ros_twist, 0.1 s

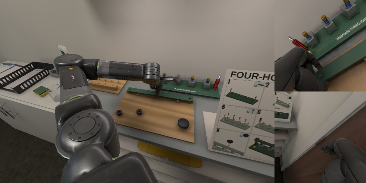R 347 -363 312, 0 0 -100, 100 0 0, 96, tips 15 -12 123, 21 106 124, 4 106 125, -13 107 122, -28 104 102. L 379 478 29, 0 0 -100, -72 -69 0, 16, tips 15 -24 124, 15 -67 125, 7 -44 74, -10 -40 66, -21 -39 59. Base. Head 62 39. Camera 72 76 490, 31 69 -66, 88 -47 -7

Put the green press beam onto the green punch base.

right_twist: {linear: {x: 0.000, y: 0.000, z: 0.000}, angular: {x: 0.00, y: 0.00, z: 0.00}}
right_gripper: {position: 0.096}
right_thumb: {thumb_x: 0.000, thumb_y: 0.000, thumb_z: 0.000}
right_index: {index_x: 0.000, index_y: 0.000, index_z: 0.000}
right_middle: {middle_x: 0.000, middle_y: 0.000, middle_z: 0.000}
right_ring: {ring_x: 0.000, ring_y: 0.000, ring_z: 0.000}
right_little: {little_x: 0.000, little_y: 0.000, little_z: 0.000}
left_twist: {linear: {x: 0.000, y: 0.000, z: 0.000}, angular: {x: 0.00, y: 0.00, z: 0.00}}
left_gripper: {position: 0.001}
left_thumb: {thumb_x: 0.005, thumb_y: -0.036, thumb_z: -0.012}
left_index: {index_x: 0.010, index_y: 0.025, index_z: -0.013}
left_middle: {middle_x: 0.000, middle_y: 0.000, middle_z: 0.000}
left_ring: {ring_x: 0.000, ring_y: 0.000, ring_z: 0.000}
left_little: {little_x: 0.000, little_y: 0.000, little_z: 0.000}
cmd_vel: {linear: {x: 0.000, y: 0.000}, angular: {z: 0.00}}
head: {pan: 0.00, tilt: 0.00}
